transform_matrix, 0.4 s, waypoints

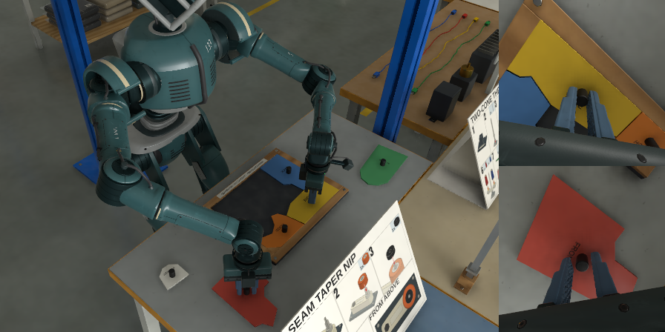R 559 -267 23, 0 0 -100, 69 72 0, 25. L 502 87 31, 0 0 -100, 49 -87 0, 15. Base. Camera 975 -751 1072, -47 54 -70, 75 66 2
right matrix: -0.720 0.694 0.000 0.559 0.694 0.720 -0.004 -0.267 -0.003 -0.003 -1.000 0.023; gripper: 0.025
left matrix: 0.871 0.491 0.004 0.502 0.491 -0.871 0.003 0.087 0.005 -0.001 -1.000 0.031; gripper: 0.015
base: 0.000 0.000 0.000

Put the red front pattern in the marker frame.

right matrix: -0.720 0.693 0.000 0.559 0.693 0.720 -0.004 -0.267 -0.003 -0.003 -1.000 0.023; gripper: 0.000
left matrix: 0.871 0.491 0.010 0.502 0.490 -0.871 0.009 0.087 0.013 -0.002 -1.000 0.030; gripper: 0.026
